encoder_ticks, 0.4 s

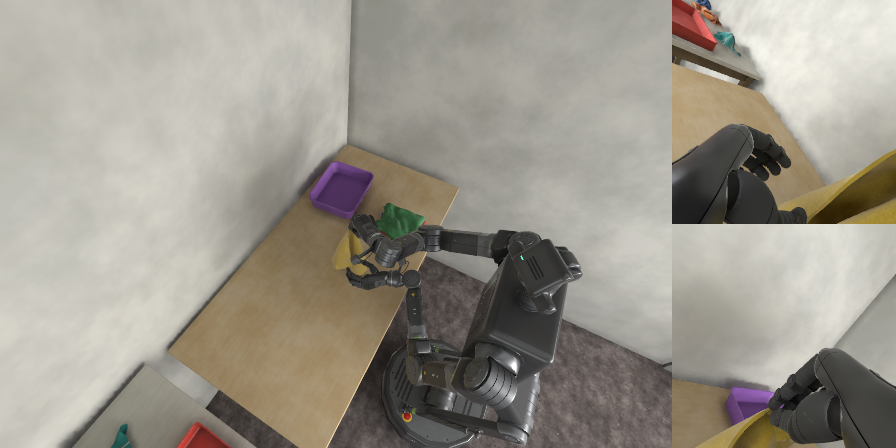R joints 60 6 -53 99 -25 -115 61, 562 -97 352, 48 -32 -82, 67 -47 57, 0, tips 15 40 125, 23 52 126, 4 53 127, -13 47 122, -28 49 109. L joints 22 -6 -54 94 -59 -82 148, 515 -37 206, 91 -33 -25, -34 -94 1, 44, tips 15 -17 125, 21 -77 126, 4 -76 126, -12 -77 122, -28 -79 109. Torso joints 346. Base. Camera 249 593 1383, 29 -52 -80, -87 -49 0
2735,2113,1444,3178,1769,740,2740,0,15,40,125,23,52,126,4,53,127,-13,47,122,-28,49,109,2300,1984,1432,3121,1374,1115,3734,44,15,-17,125,21,-77,126,4,-76,126,-12,-77,122,-28,-79,109,346,0,0,2048

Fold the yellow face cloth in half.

2735,2113,1444,3179,1769,739,2740,0,19,75,108,18,31,116,5,41,121,-13,47,122,-28,48,109,2374,1965,1400,3057,1420,1061,3762,44,15,-17,125,21,-77,126,4,-77,125,-12,-77,122,-28,-79,109,347,0,0,2048
